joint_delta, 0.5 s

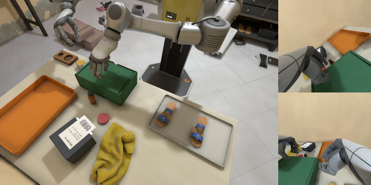R joints 43 90 -40 99 -77 31 -144, 650 -340 185, 24 61 -76, 97 -16 18, 18, tips 16 34 134, 25 68 135, 6 68 135, -11 69 131. L joints 93 20 -75 86 51 -81 85, 717 -141 149, 10 -2 -99, -99 7 -10, 30, tips 15 -27 134, 24 -73 136, 6 -73 135, -12 -73 131. Torso joints 574. Base. Camera 1038 203 619, -52 -26 -81, -47 88 2

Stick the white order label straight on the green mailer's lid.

R520473513405617684329501t500499500i500501500m500500500 L474538470473391616476494t500496500i500503500m500502500r500500500 B500500500
